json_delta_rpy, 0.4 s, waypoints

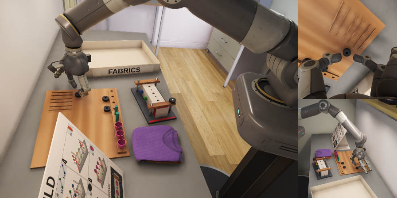R 749 -45 42, 1 -1 -100, 84 -54 2, 30, tips 0 -28 158, 30 124 157, 0 26 161, -30 125 157. Camera 367 574 588, 10 -77 -62, -96 -23 14

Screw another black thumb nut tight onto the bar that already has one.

{"arm": {"position": {"x": -0.5, "y": 0.0, "z": -18.0}, "rotation": {"roll": 0.1, "pitch": -0.2, "yaw": -0.3}, "thumb": {"thumb_x": 0.0, "thumb_y": -0.8, "thumb_z": 0.3}, "index": {"index_x": 0.0, "index_y": 0.1, "index_z": -0.1}, "middle": {"middle_x": 0.0, "middle_y": 0.1, "middle_z": -0.1}, "ring": {"ring_x": 0.0, "ring_y": -0.5, "ring_z": 0.6}}}
